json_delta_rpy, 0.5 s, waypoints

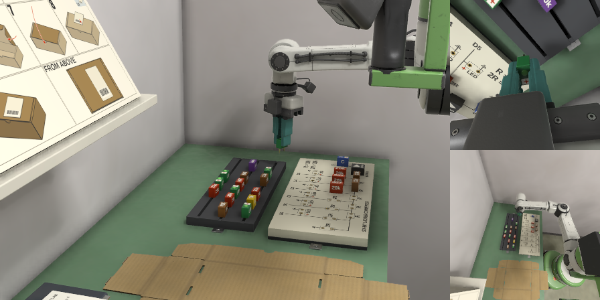R 696 -458 70, 0 0 -100, 86 -51 1, 15. Base. Camera 439 1061 530, 25 -92 -30, -96 -26 0

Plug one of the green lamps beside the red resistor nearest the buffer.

{"arm": {"position": {"x": -40.3, "y": 14.9, "z": 0.0}, "rotation": {"roll": 0.3, "pitch": 0.4, "yaw": -58.4}, "grip": 0.00}, "base": {"forward": 0.0, "left": -0.4, "turn_left": 0.0}}
